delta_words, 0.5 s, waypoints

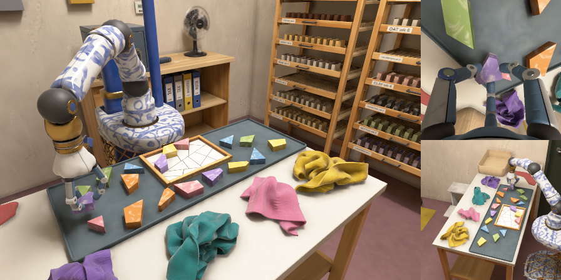R -323 456 531, 0 100 -1, 88 0 -48, 36, tips 0 -26 146, 22 13 146, -22 13 145. Base. Camera 531, 0 48 88, 100 1 0

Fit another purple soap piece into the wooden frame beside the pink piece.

R right 81 up 10 away 119 ccw 33 close 15t500506498i494496497m506497498 B500500500
